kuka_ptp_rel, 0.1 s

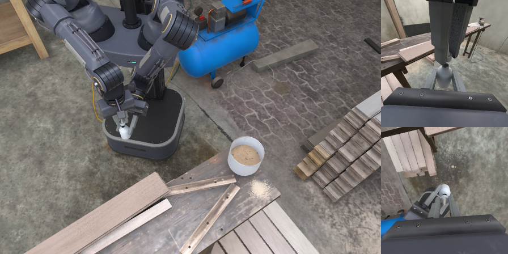R joints -26 70 24 56 -40 74 -164, 519 139 153, 0 0 -100, 64 -77 0, 20. L joints 12 60 12 128 3 -75 147, 518 140 91, 92 -7 -39, -8 -100 0, 36. Torso joints 515. Camera 1061 476 1013, -55 -9 -83, -20 98 3

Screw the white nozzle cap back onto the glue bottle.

R: GRIP(0.0)
L: GRIP(31.0)
